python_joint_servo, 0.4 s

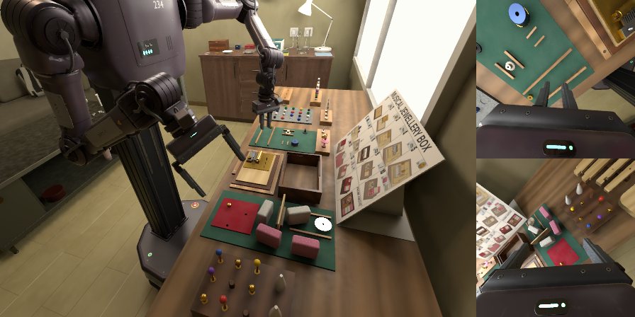R joints -15 4 -9 138 9 -88 28, 439 -181 230, 56 7 -82, -36 -88 -32, 110. L joints 84 79 -121 117 -56 -17 -95, 319 348 65, 0 -1 -100, -61 -80 0, 23. Torso joints 781. Base. Camera 674 -489 550, -42 69 -59, 87 49 -5
right.servo_j([-0.269, 0.077, -0.161, 2.415, 0.162, -1.533, 0.495])
right.gripper.move(0.110)
left.servo_j([1.459, 1.384, -2.105, 2.037, -0.981, -0.291, -1.653])
left.gripper.move(0.023)
torso.move(0.781)
base.move(0.000, 0.000, 0.000)

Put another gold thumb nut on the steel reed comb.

right.servo_j([-0.268, 0.076, -0.160, 2.414, 0.162, -1.534, 0.494])
left.servo_j([1.428, 1.544, -2.060, 1.928, -0.968, -0.213, -1.345])
